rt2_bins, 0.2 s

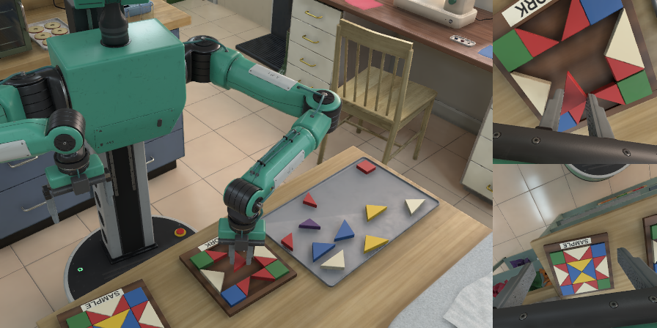R 443 -234 1042, 0 0 -100, 0 100 0, 110. L 594 90 850, -1 0 -100, 52 86 -1, 30. Base. Camera 1350 -375 1853, -67 41 -62, 50 86 4

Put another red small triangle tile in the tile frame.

0 128 127 128 128 128 128 0 138 108 120 127 129 114 199 128 128 128
